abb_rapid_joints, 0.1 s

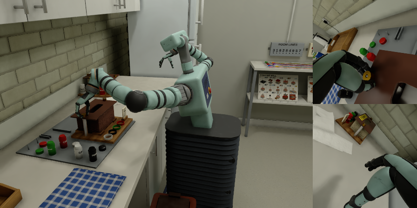R joints -30 83 87 134 137 -111 70, 327 -392 193, 0 0 -100, 100 0 0, 81, tips 13 -10 103, 18 89 104, 3 90 105. L joints 79 96 -47 106 114 -129 138, 517 459 141, 0 -2 -100, -42 -91 1, 18, tips 13 -25 105, 21 -54 105, 5 -57 105. Torso joints 147. Base. Camera -150 1392 640, 28 -88 -38, -95 -30 -1
T_ROB_R: MoveAbsJ [-30.0,82.8,87.3,133.6,136.5,-111.2,69.6], vmax, fine, tool0;
T_ROB_R: g_MoveTo 80.6;
T_ROB_R: Set_thumb [12.6,-10.4,103.3];
T_ROB_R: Set_index [17.8,89.0,104.3];
T_ROB_R: Set_middle [3.4,89.6,105.3];
T_ROB_L: MoveAbsJ [79.0,95.5,-47.3,106.0,114.2,-128.9,138.3], vmax, fine, tool0;
T_ROB_L: g_MoveTo 18.2;
T_ROB_L: Set_thumb [13.1,-25.1,104.6];
T_ROB_L: Set_index [20.7,-54.4,105.5];
T_ROB_L: Set_middle [5.1,-57.3,105.0];
Set_torso [147.3];
Set_base [0.0,0.0,0.0];

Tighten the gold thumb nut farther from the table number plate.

T_ROB_R: MoveAbsJ [-30.0,82.7,87.6,133.7,136.8,-111.3,69.7], vmax, fine, tool0;
T_ROB_R: Set_thumb [12.6,-10.3,103.3];
T_ROB_L: MoveAbsJ [85.5,92.2,-53.8,103.2,122.4,-141.9,155.4], vmax, fine, tool0;
T_ROB_L: g_MoveTo 15.8;
T_ROB_L: Set_thumb [13.1,-28.1,103.6];
T_ROB_L: Set_index [19.6,-52.2,104.9];
T_ROB_L: Set_middle [5.1,-55.7,104.6];
